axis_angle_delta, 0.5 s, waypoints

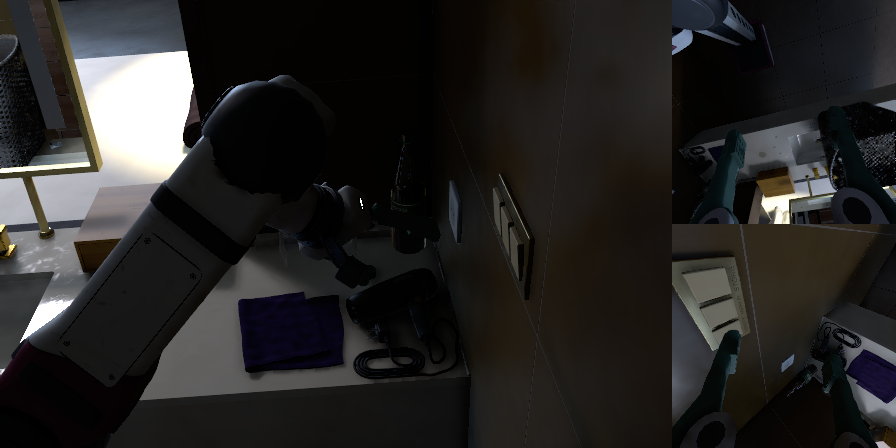R 395 -519 1250, 34 -67 -66, 19 74 -65, 100. L 271 287 1411, 0 0 -100, 0 100 0, 100. Camera -311 -460 1754, 84 1 -54, -3 -100 -7

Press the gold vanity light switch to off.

done
